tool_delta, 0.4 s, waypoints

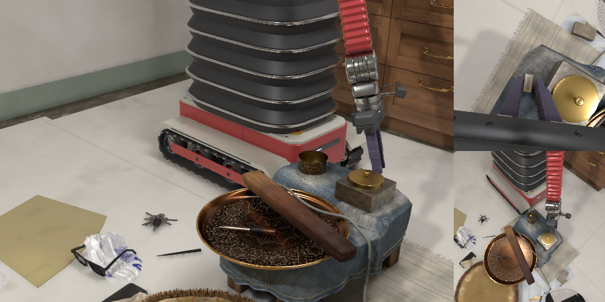R 405 701 1413, 24 97 -10, -41 0 -91, 25. Camera 981, 0 42 91, 100 0 0

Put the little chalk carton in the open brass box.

R501500527500500500500
